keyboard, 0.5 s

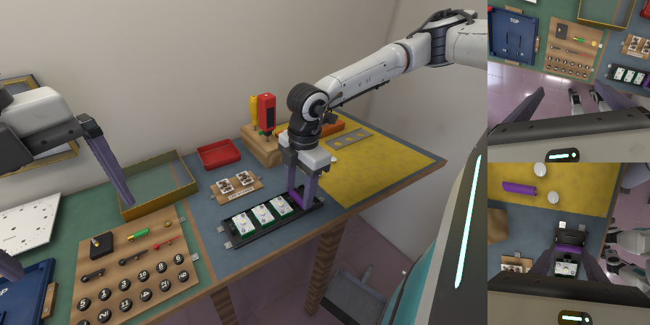R 107 443 406, 0 100 0, 45 0 -90, 63. L -243 231 177, 0 100 0, 67 0 75, 128. Base. Camera 474, -5 62 78, 100 9 0

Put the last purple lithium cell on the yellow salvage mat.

R> d1 r20 w1 x17
